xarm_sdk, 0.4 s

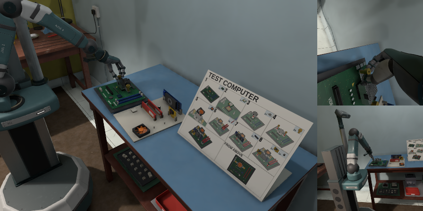R 137 537 66, 36 13 -92, -34 94 0, 20, tips 15 29 125, 21 64 126, 4 64 126. Base. Camera 1206 -12 735, -64 49 -59, 61 79 0
arm.set_servo_cartesian([136.7, 537.1, 66.1, -179.8, 22.5, -160.4])
arm.set_gripper_position(176)
arm.move_thumb(15.2, 29.1, 124.8)
arm.move_index(21.2, 63.9, 126.0)
arm.move_middle(4.4, 64.2, 125.8)
base.move(0.0, 0.0, 0.0)

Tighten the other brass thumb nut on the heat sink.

arm.set_servo_cartesian([136.0, 536.6, 65.9, -179.9, 22.6, -160.3])
arm.set_gripper_position(7)
arm.move_thumb(16.0, 40.5, 122.1)
arm.move_index(20.3, 54.1, 123.2)
arm.move_middle(4.4, 57.9, 124.2)
